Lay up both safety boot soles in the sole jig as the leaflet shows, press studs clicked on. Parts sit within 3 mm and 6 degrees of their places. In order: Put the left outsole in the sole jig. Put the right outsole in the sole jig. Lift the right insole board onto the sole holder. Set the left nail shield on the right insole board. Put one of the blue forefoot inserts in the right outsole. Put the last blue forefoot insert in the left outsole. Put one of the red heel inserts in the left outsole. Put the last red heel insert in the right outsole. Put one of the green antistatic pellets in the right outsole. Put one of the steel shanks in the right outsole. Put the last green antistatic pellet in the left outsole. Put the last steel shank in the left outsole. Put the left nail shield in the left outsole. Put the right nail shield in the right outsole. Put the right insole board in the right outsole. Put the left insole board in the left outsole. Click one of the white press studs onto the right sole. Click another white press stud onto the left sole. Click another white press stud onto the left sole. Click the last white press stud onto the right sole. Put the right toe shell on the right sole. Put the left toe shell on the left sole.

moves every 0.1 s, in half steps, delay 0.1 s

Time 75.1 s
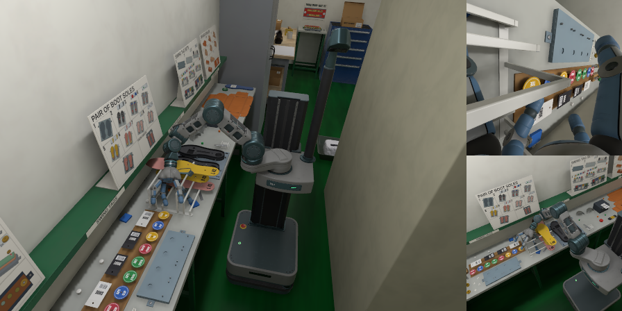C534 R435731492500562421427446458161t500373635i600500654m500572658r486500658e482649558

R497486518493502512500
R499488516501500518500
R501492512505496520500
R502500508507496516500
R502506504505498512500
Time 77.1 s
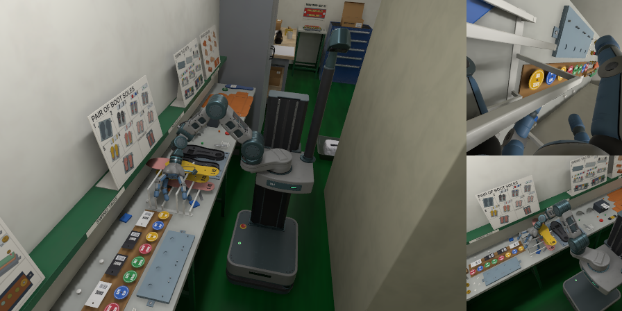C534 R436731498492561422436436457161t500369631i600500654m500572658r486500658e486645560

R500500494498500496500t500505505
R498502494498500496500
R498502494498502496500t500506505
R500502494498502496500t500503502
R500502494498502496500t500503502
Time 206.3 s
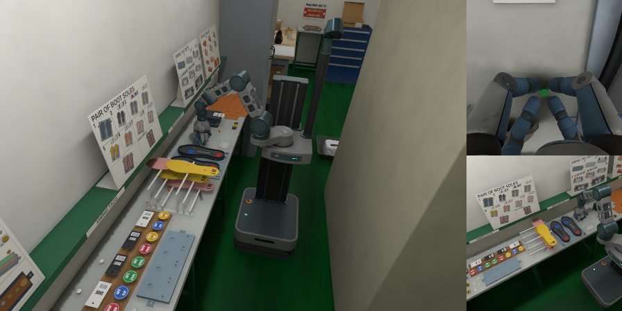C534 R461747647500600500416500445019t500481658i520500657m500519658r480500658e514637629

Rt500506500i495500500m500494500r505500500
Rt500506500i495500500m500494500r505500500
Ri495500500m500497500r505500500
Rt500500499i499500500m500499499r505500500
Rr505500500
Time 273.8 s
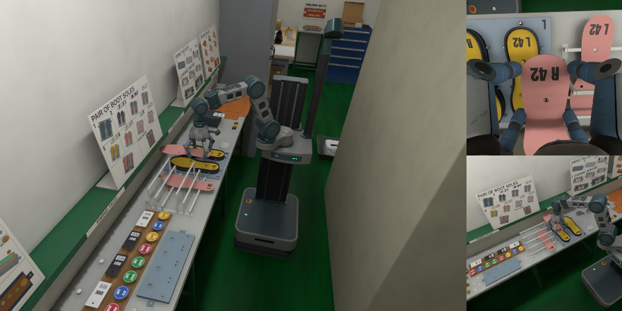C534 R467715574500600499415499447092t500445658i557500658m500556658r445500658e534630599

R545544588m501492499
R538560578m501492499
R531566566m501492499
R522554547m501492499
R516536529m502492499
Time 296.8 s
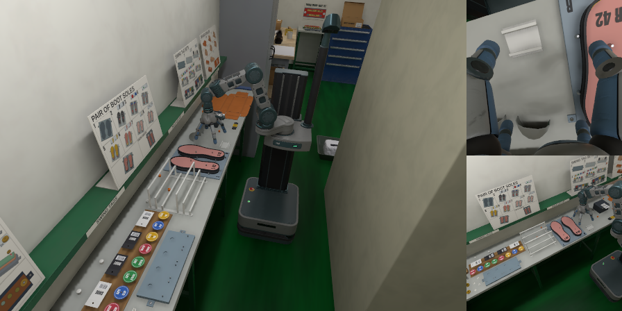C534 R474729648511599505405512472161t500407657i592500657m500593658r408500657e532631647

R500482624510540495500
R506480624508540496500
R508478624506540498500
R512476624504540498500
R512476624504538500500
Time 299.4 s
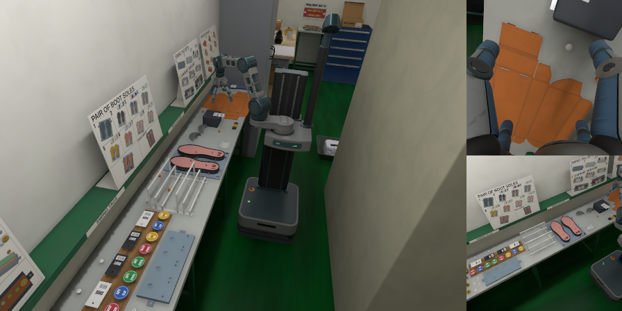C534 R490713760509599507423503564161t500407657i592500657m500593658r408500657e528635700

R524488533502508500500
R511514513
R504536504
R502550500
R500554500502500502500
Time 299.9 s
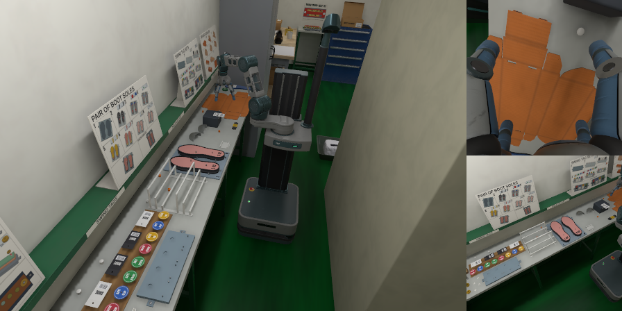C534 R494717765509599507425502566161t500407657i592500657m500593658r408500657e528636703

R496552502
R494552504500500500500
R496552498
R497550490500502500500
R501548482
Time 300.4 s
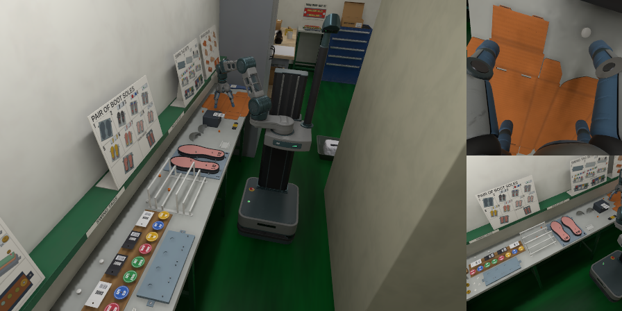C534 R493731764509599507426502567161t500407657i592500657m500593658r408500657e525639706

R501546478
R501540480502500502500
R501532484502500504500
R502522492
R502516498500500502500
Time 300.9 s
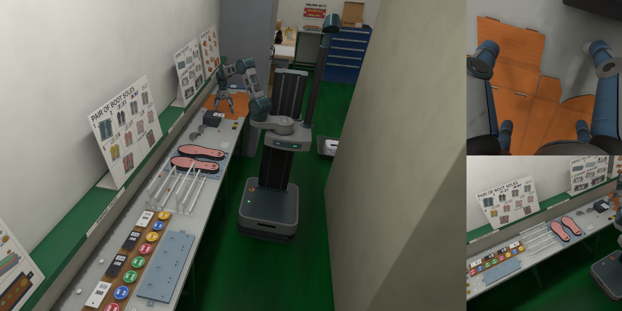C534 R493741760508599508426500567161t500407657i592500657m500593658r408500657e525640704

R500512500
R500510498
hold
hold
hold
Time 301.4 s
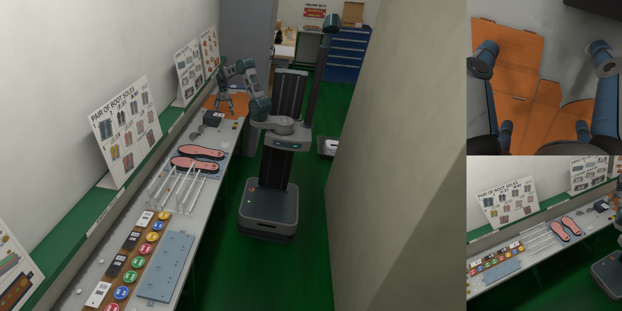C534 R493742760507599508426500567161t500407657i593500657m500593658r408500657e525640705

R502502506
R503504514
R505504524i500500501
R506502530502502496500
R505500528i496500502
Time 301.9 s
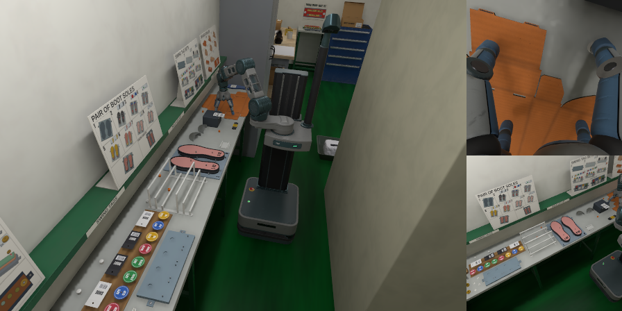C534 R494743764507599508426500567161t500407657i597500656m500593658r408500657e524642708

R505500520
Ri493500503
Ri493500503
hold
Ri493500503
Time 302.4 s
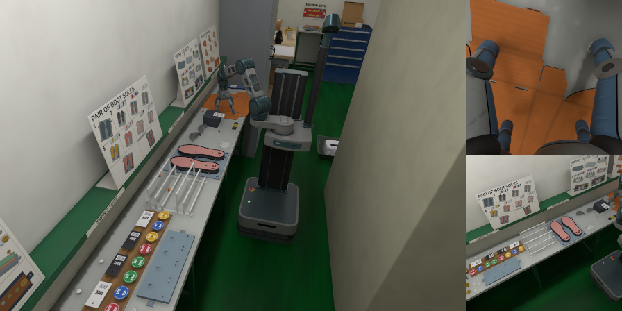C534 R494742766508599508426500567161t500407657i595500657m500593658r408500657e524642709

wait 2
Ri494500502
Ri494500502
R502504504i494500502
R504504506i494500502
R506504508
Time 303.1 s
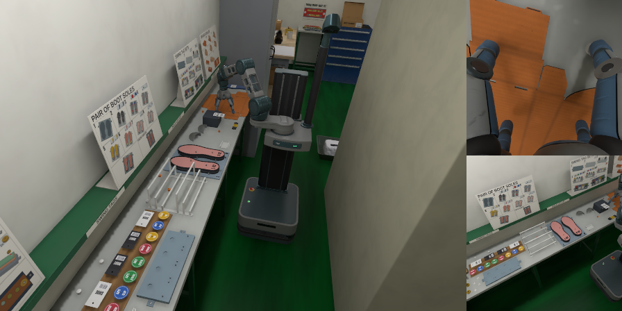C534 R494742767508599508426500567161t500407657i593500658m500593658r408500657e524642710

R507502510
R506502508
hold
hold
hold
R500496500t500512500i487500500m500489500r512500500
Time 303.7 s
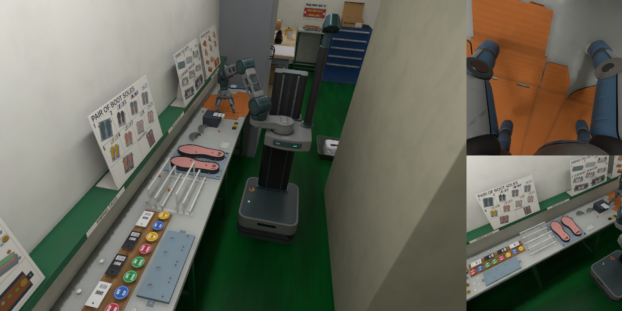C534 R495742768508599508426500568161t500407657i592500658m500593658r408500657e525642711

R500484500500500500500i488500500
R500464500502500502500t500511500i490500499m500490499r512500500
R502446500t500511500i491500499m500490499r511500500
R502434498t500512500i489500500m500489500r511500500
R500430502t500511500i489500500m500488500r511500500
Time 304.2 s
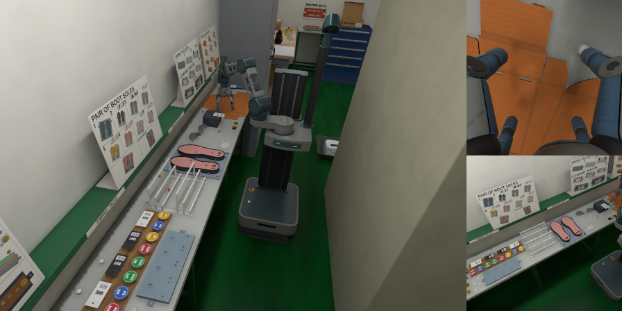C534 R495734768507599509426499568134t500425658i577500658m500578658r424500658e527639707

R502428504t500511500i489500500m500488500r511500500
R504428502498502500500t500511500i489500500m500489500r511500500
R504430500496504500500t500511500i489500500m500489500r511500500
R502434496494504500500t500511500i489500500m500488500r511500500
R498450494496500498500t500512500i489500500m500488500r511500500
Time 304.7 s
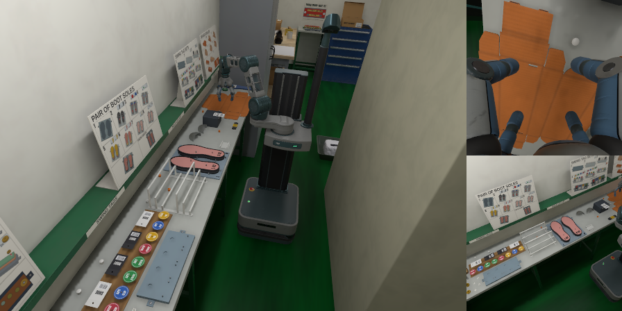C534 R496715768506600507427500569100t500442658i560500658m500561658r440500658e530635704

R494468492498494498500t500512500i488500500m500488500r512500500
R487488489498478500500t500512500i488500500m500488500r512500500
R483498483496460500500t500513500i488500500m500488500r513500500
R479500477496446500500t500513500i487500500m500487500r513500500
R477500475496440500500t500513500i487500500m500487500r513500500
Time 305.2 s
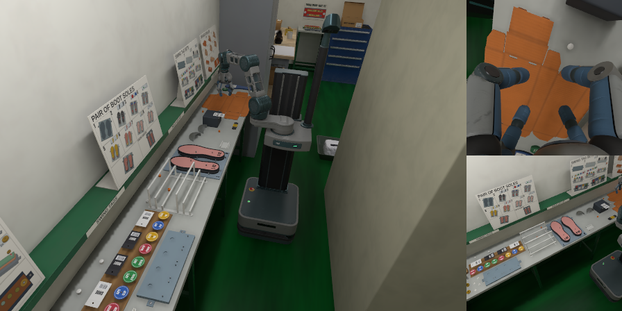C534 R493710765506600506415502553063t500462658i543500658m500543658r457500658e530634703

R477500475496438500500t500506500i487500500m500487500r513500500
R477500475494438500500t500506500i488500500m500488500r508500500
R475504475494438502500i494500500m500494500r506500500
R475512475496438502500t500504498i495500498m500496498r505500498
R477528475496436502500t500510496i486500494m500487494r516500494
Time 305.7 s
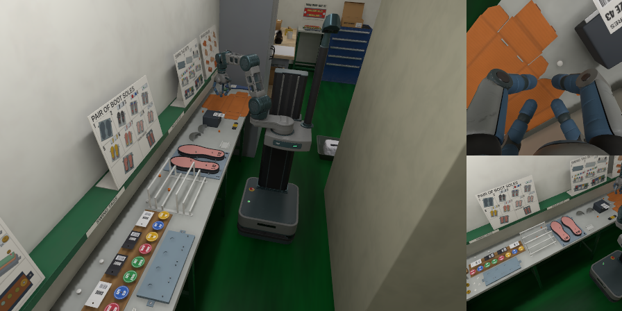C534 R487710758502600504400502500035t500473658i527500658m500527658r472500658e531633701

R477542477496438500500t500501500i499500500m500498500r502500500
R479558479496444500500
R479564481496450500500m500505503
R485554485496462502500
R491536490498476502500t500499500
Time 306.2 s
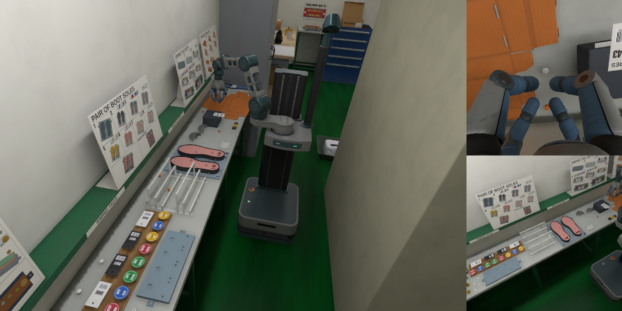C534 R481723753501600501413501451030t500475657i525500657m500525657r475500657e527635703

R498516496
hold
R500500500500500500500
hold
hold
R500512500
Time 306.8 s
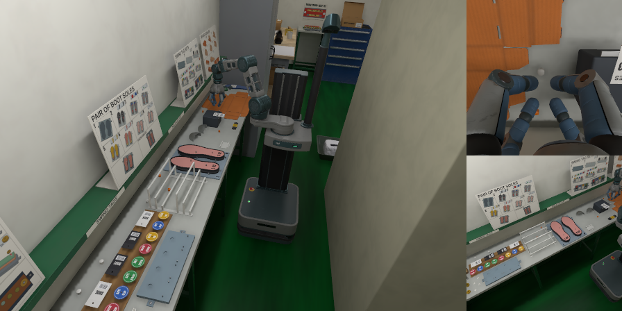C534 R480727752500600500417500444032t500475657i525500657m500525658r475500658e527636703

R500528500
R500546500
R500554500
R502546500
R500530500
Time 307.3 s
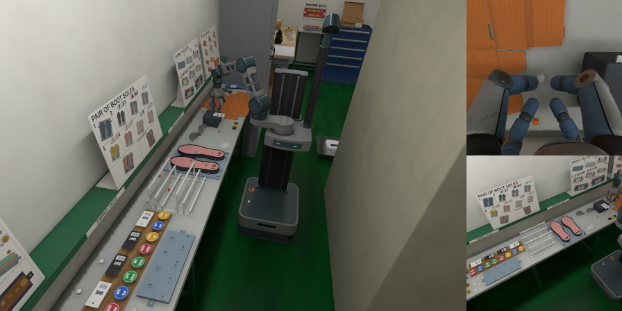C534 R480737752500600500417500444032t500475657i525500658m500525658r475500658e524638706

R500514500
hold
hold
hold
R504518504
R506536508
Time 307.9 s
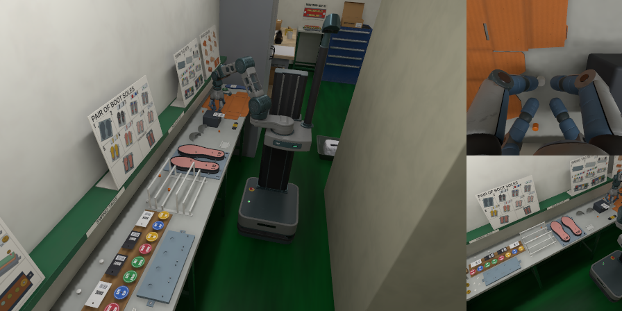C534 R480740752500600500417500444032t500475657i525500658m500525658r475500658e523639707

R506542508
R504534504
R502520502
hold
hold
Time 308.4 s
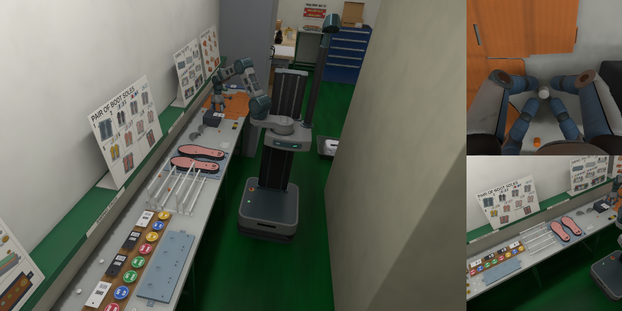C534 R481747753500600500417500444032t500475657i525500658m500525658r475500658e522642710

hold
Rt500506500i494500500m500494500r506500500
Ri495500500m500495500r505500500
Rt500504498i493500497m500493497r507500497
Rt500506498i490500496m500490496r510500496
Rt500505498i491500496m500491496r509500496
hold
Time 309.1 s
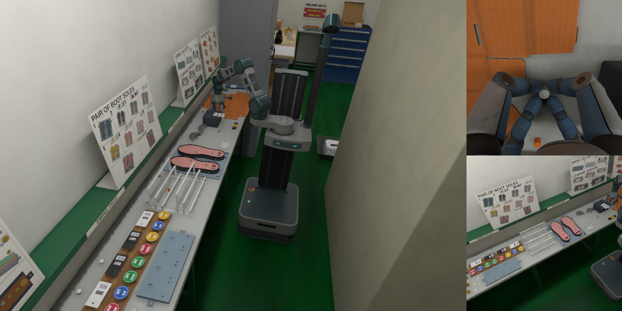C534 R481747753500600500417500444015t500482656i516500655m500516655r484500655e522642710

hold
hold
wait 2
R500478500t500506497i488500495m500489495r512500495
R500450500t500513493i479500488m500480488r521500488
R500414500t500515491i477500485m500478486r523500485
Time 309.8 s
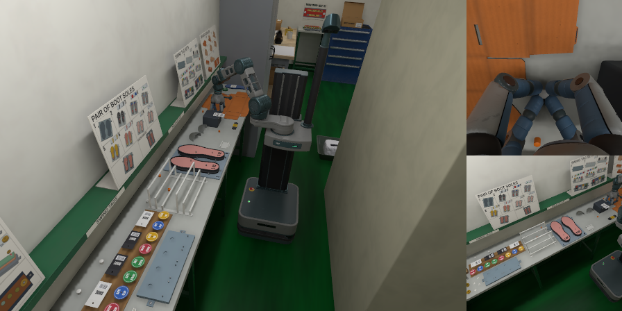C534 R481745753500600500417500444011t500484655i515500655m500514655r485500655e523640708

R500392498t500514492i477500485r523500485
R499388488i482500489m500482489r519500488
R501402472t500509495i482500489r518500488
R500436460t500495505i505500505m500505505r495500505
R499472472i504500505r496500505
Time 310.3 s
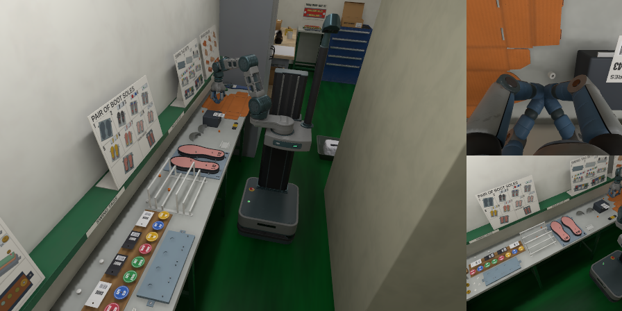C534 R481719750500600501417500444002t500489653i510500653m500510653r490500653e530633699

Rt500497504i502500504m500503504
Rt500502501i498500501m500498501r502500501
Rt500504500i496500500r504500500
Rt500505500i495500500m500495500r505500500
Rt500505500i495500500r505500500
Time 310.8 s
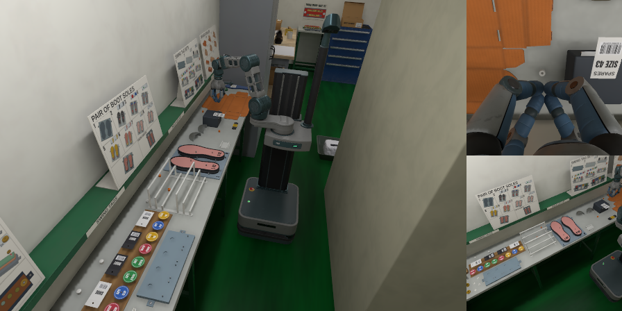C534 R481718747500600500417500444007t500487658i512500658m500513657r488500658e530633698

R500502500500500502500t500492500i509500500m500508500r491500500
R502508502501498510500t500479500i521500499m500520499r480500499
R502516502503496522500t500483499
R502528504504494538500t500488499r487500499
R502538502505490550500
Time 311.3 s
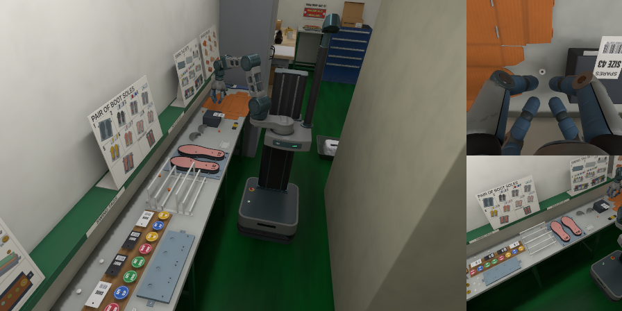C534 R481720748490599502418492443039t500471658i529500658m500529658r472500658e535631697

R504544504505490558500
R502546504505490560500r499500500
R502546504505490560500
R502544504505490558500
R502540504505490554500
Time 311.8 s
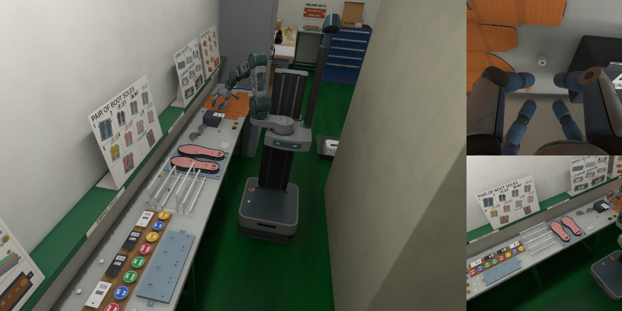C534 R480732749443582503437459435045t500468657i532500658m500532657r469500657e544631706

R502534504504492546500
R502524504504496532500
R500514502503498520500
R500506500
hold
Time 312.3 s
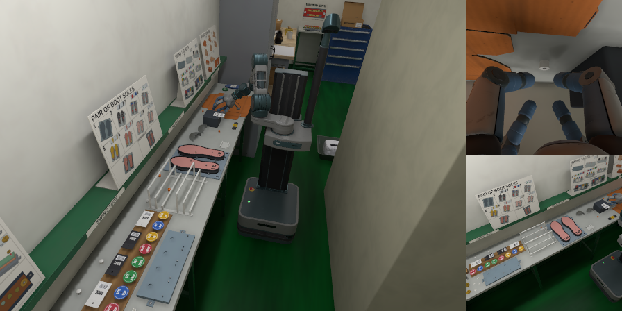C534 R479737749421562502455445430045t500468657i532500658m500532657r469500657e548638723

hold
hold
R494516498
R488532499
R486536499
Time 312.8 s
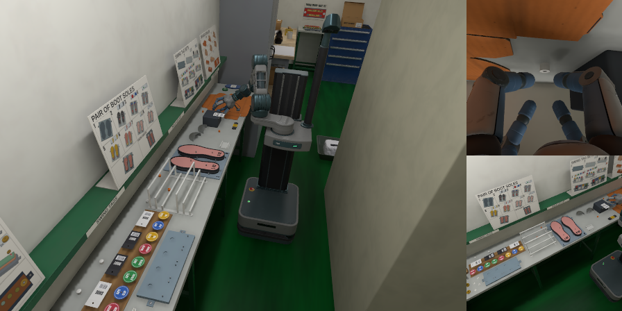C534 R478741749421562502455444430045t500468657i532500658m500532657r469500657e547640726

R488528499
R494516498
hold
Rt500499501
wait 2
Rt500510501i490500501m500488500r512500500
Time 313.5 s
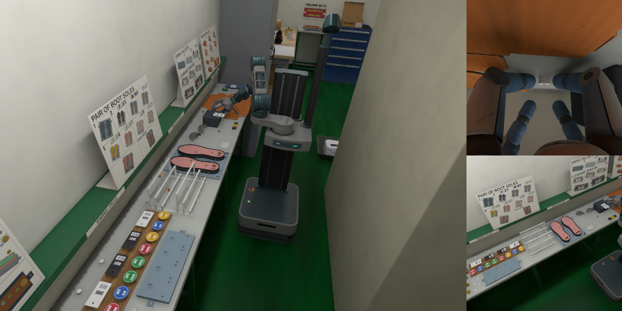C534 R477744749421561502455445430044t500470657i530500657m500532657r469500657e546642728

Rt500511500
Rt500511500i489500500m500488500r512500500
Rt500503498i495500498m500496498r504500498
Rt500503498i494500496m500496497r504500497
hold
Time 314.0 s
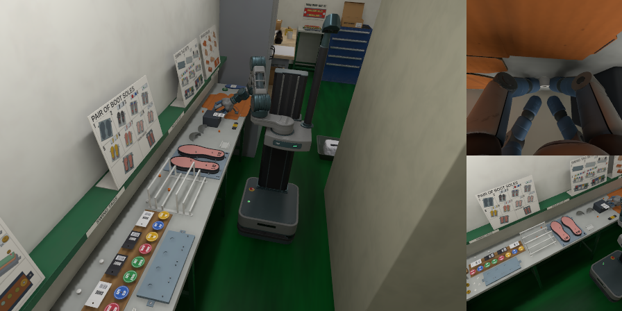C534 R476744749421562502455445430021t500479657i522500657m500519656r481500656e546643728

Rt500505499i493500498m500496499r504500499
hold
hold
hold
hold
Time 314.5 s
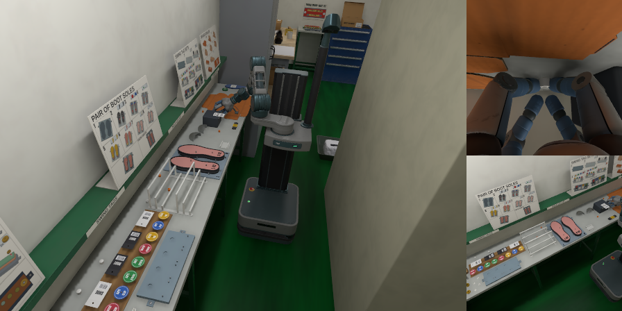C534 R476744749421562502455445430017t500480657i522500658m500515655r485500655e546643728

R504482500
R506460500
R506432500
R502416498
R499414486502496494500
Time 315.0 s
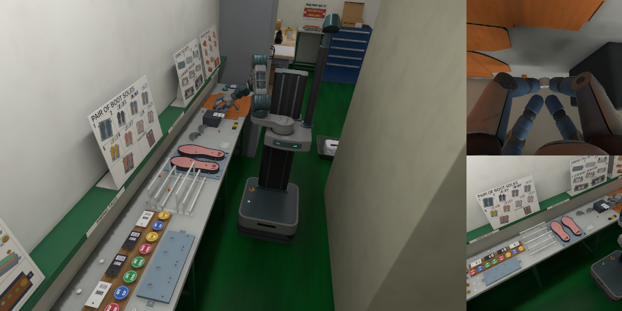C534 R477732749421562502454445430016t500480657i521500658m500515655r485500655e548635718

R496424468505492488500
R493448440509484480500
R492472418513480471500
R491490404514476465500
R491496396516474461500
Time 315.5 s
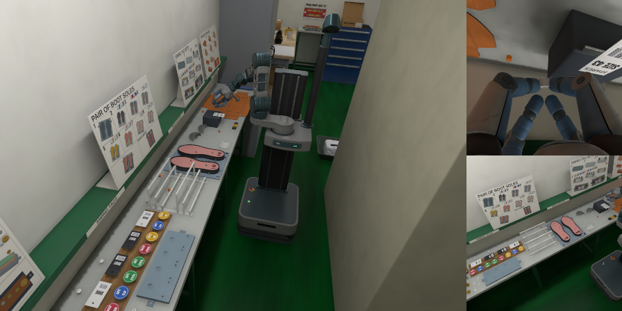C534 R477721733435576498455460420016t500480657i521500658m500515655r485500655e547627690

R490498392518474461500
R490498390518474459500
R490498390518472459500
R490498392518472459500
R490500390518472459500i492500496
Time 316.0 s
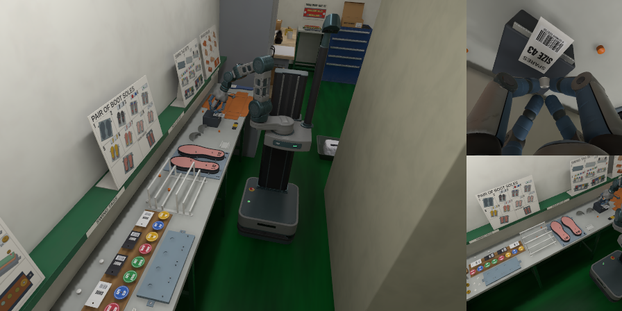C534 R475721706466594500467488406016t500480657i521500658m500515655r485500655e548626668

R490506390518474459500
R490516392516474461500
R491530394516474463500
R491546400516476465500
R491558406516478467500
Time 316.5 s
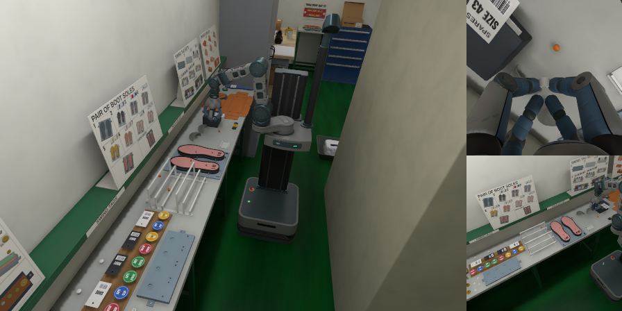C534 R474726679498599510489510401017t500480658i521500658m500515655r485500655e537628658

R492568416514480469500
R494572424513482471500
R495568438509484478500
R498558452507488486500
R499542474504494494500
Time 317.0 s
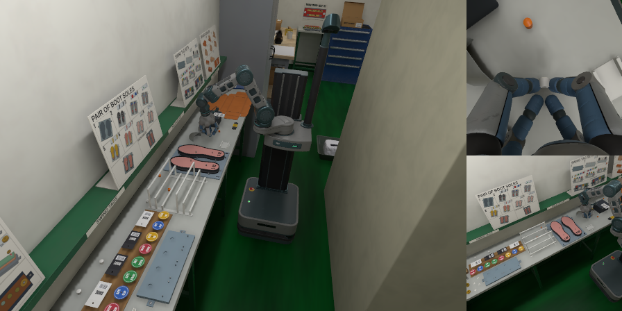C534 R473743661519596521507520402017t500480658i521500657m500515655r485500655e518638648

R500528492
R500514500
R502506502500500500500
R500500500
hold
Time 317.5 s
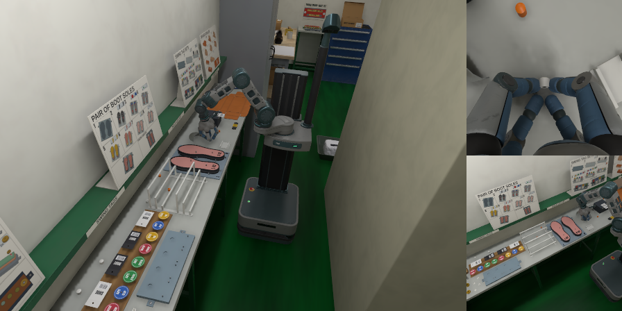C534 R473747660519596522508521403016t500480658i521500657m500515655r485500655e516640647

hold
Rt500502499i497500499
Rt500501500i501500500
Rt500498500i502500500m500502500r498500500
Rt500496500i503500500m500504500r496500500
Rm500504500r496500500
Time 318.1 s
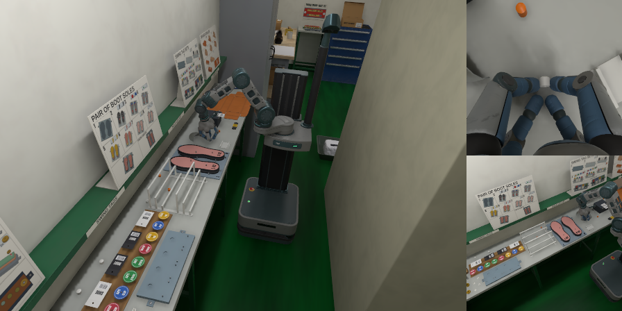C534 R473747660519596522508521403020t500478658i524500658m500516655r484500655e516640647

hold
Rm500503501r498500501
Rr498500501
hold
Rr498500501
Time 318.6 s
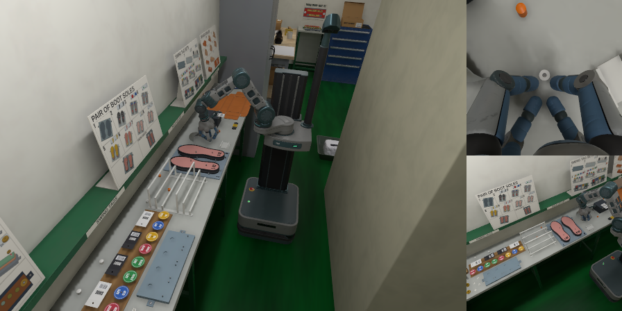C534 R473747660519596522508521403024t500476658i525500658m500519655r482500655e516640647

Rm500502501
Rr497500501
Rm500503501
R500500500498500500500t500494500i505500500m500509502r490500502
R502490500496500502500t500492500i507500499m500515502r484500502
R502480504490500509500t500494500m500517503r482500503
R507480510477498519500i503500500m500510502r489500502
R513484515463498530500m500502500r499500500
R515490517454500538500m500498500r503500500
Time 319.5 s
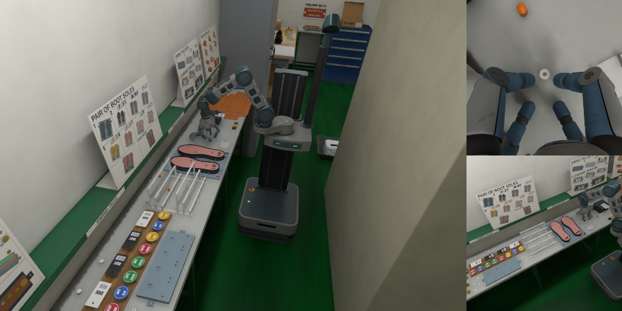C534 R473744661510599511507510401047t500468658i532500657m500535658r465500658e525633653

R515492515450500541500
R515494513450500541500m500498500
R513494515450500541500
R513498515450500541500e508500582
R513500515450502541500e487514595
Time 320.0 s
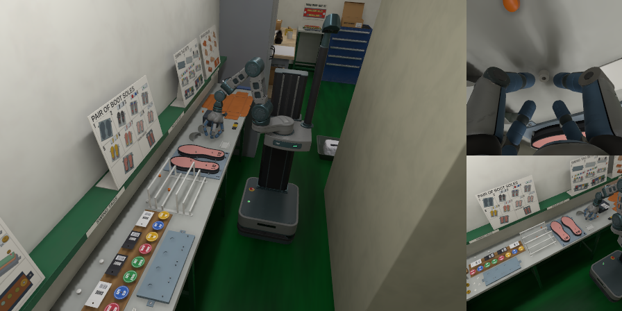C534 R476742664475592470511472405045t500468658i532500658m500532657r468500658e536629671

R511502511454502540500e476530611
R507506510460500536500e476542617
R502514506473500523500e481544589
R498520498487500511500
R498514494
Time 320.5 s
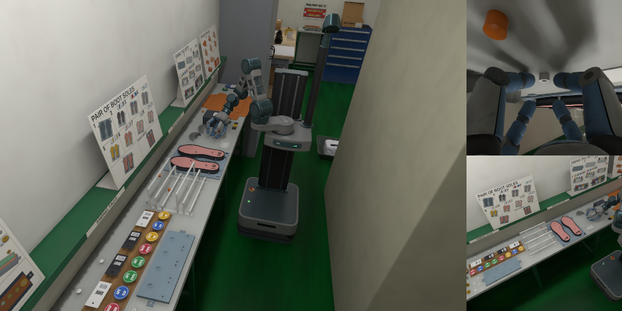C534 R477743665452568444522448418045t500468658i532500658m500532657r468500658e531637693

hold
Rt500497501i503500501
hold
Rt500496501i504500501
Rt500510501i490500501m500488500r512500500
Ri489500501
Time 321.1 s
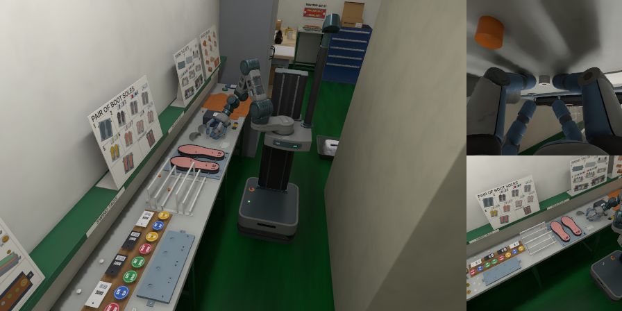C534 R477744665451567444522447418039t500472657i528500657m500530658r470500658e531638694

Rt500511500i489500500m500488500r513500500
Rt500504498i495500498m500495498r506500498
Rt500503497i494500496m500496497r504500497
Rm500498498
hold
